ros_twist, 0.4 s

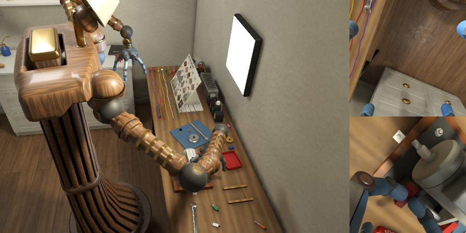R 546 -309 934, -18 4 -98, 20 98 0, 9, tips 0 -14 163, 128 0 172, -1 15 164, -115 0 177. L 330 529 1127, 0 0 -100, -49 -87 0, 195, tips 0 110 179, 110 0 179, 0 -110 179, -110 0 179. Base. Camera 11 -1200 2166, 28 71 -64, 94 -34 2

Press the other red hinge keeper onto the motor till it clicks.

right_twist: {linear: {x: 0.004, y: -0.001, z: -0.007}, angular: {x: 0.00, y: 0.00, z: 0.00}}
right_gripper: {position: 0.000}
right_thumb: {thumb_x: 0.000, thumb_y: -0.001, thumb_z: 0.003}
right_index: {index_x: 0.000, index_y: 0.000, index_z: 0.000}
right_middle: {middle_x: 0.000, middle_y: 0.000, middle_z: 0.000}
right_ring: {ring_x: 0.000, ring_y: 0.000, ring_z: 0.000}
left_twist: {linear: {x: -0.001, y: 0.000, z: 0.000}, angular: {x: 0.00, y: 0.00, z: 0.00}}
left_gripper: {position: 0.195}
left_thumb: {thumb_x: 0.000, thumb_y: 0.000, thumb_z: 0.000}
left_index: {index_x: 0.000, index_y: 0.000, index_z: 0.000}
left_middle: {middle_x: 0.000, middle_y: 0.000, middle_z: 0.000}
left_ring: {ring_x: 0.000, ring_y: 0.000, ring_z: 0.000}
cmd_vel: {linear: {x: 0.000, y: 0.000}, angular: {z: 0.000}}
